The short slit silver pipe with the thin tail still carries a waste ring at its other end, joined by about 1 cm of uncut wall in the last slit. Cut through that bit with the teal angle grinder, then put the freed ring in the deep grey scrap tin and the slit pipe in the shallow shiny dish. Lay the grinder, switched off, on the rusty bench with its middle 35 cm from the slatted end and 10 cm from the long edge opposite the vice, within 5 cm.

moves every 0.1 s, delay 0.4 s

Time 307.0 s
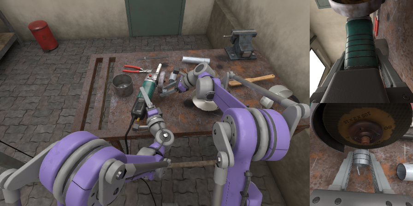C553 R508662390432571518528502596035e545571288 L484641372463501593500600499060e473565269

L504502494502500501500
L504502496
L501501499501500500500
L500502500
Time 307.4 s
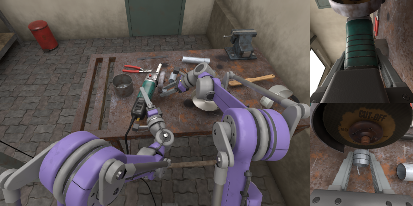C553 R508662390432571518528502596035e545571288 L484641372463501593499600499060e473565269

L500502500
L500502500
R500505501 L499502499
R500505502 L499501499
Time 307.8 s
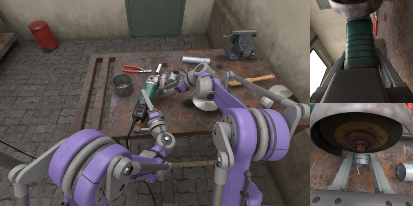C553 R508662390432571518528502596035e545571288 L485644370463499593498600500060e475567271

L500501499
L500501499
R500504502 L499502499
L499501499499501501500
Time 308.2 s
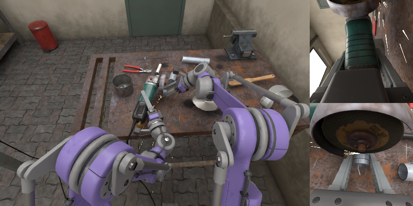C553 R508663390432571518527502596035e545572288 L485645370463499593498600501061e476568272

R500504501 L500501498
L500501498
hold
L499500498
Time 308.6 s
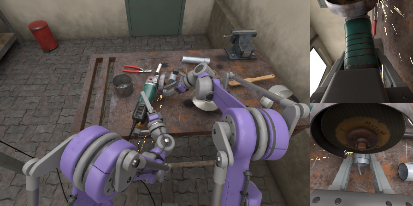C554 R513666390432572518527502596036e550575288 L490649370462498593499600502061e482572274

hold
R500502502 L500499498
hold
hold
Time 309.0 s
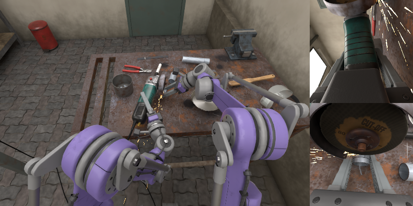C554 R513667390433572517527502596036e550575288 L490650369463498593499600501061e482573274

R501503502 L500500499
hold
L500501498498501502500
L500499498
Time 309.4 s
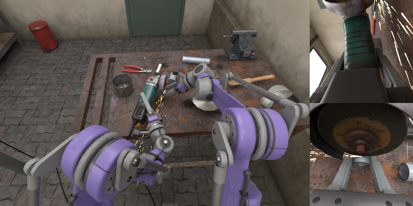C553 R508664390433572517527502596036e545572288 L484647369464498593499600501061e477569274

L500498499499500501500
R500503501
hold
L500499499
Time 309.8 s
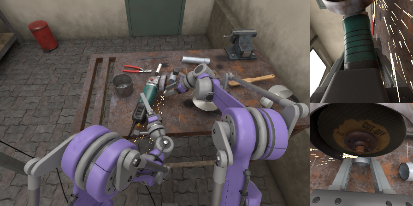C553 R508664390433572518528502596035e545572288 L484647368463499593498600501061e477569274

L500499498
L500499499
hold
hold
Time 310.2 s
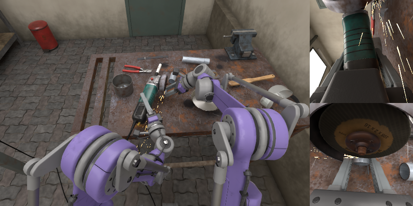C553 R508664390433572518528502596035e545572288 L484647368463499593499600500061e477569274

hold
hold
L500497500
L501489501
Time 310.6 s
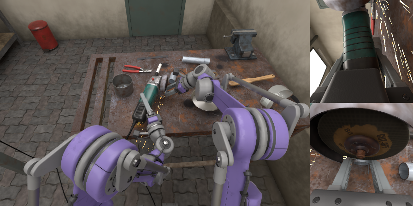C553 R508664390433572518528502596036e545572288 L484647368463499593499600501061e477569274

L499484501
L498483500
L496489501501501500490
L497497501501501499460
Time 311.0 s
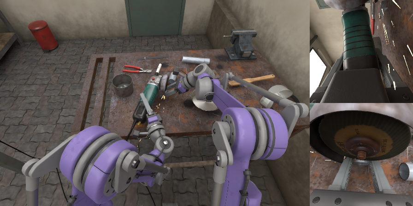C553 R508664390432572517527503596035e545572288 L484646368463500593498600499061e476568272

L499497501502500499490
L500496500502500499490
L500496500502500498490
L500497500
